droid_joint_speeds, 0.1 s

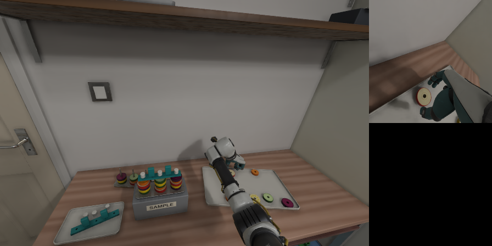R joints 38 34 64 -8 -93 74, 487 -612 41, 0 1 -100, -6 -100 -1, 58, tips 15 10 124, 24 83 125, 6 83 125, -10 40 66, -21 39 60. Torso joints 292. Base. Camera 111 -53 622, 76 -48 -44, -52 -86 4

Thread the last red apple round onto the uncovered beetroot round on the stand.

[0.01, -0.06, -0.15, -0.05, 0.13, 0.04, 0.39, 0.000, 0.000, 0.000, 0.000, 0.000, 0.000, 0.000, 0.000, 0.000, 0.000, 0.000, 0.000, 0.000, 0.000, 0.000, 0.000, 0.000, 0.000, 0.00]
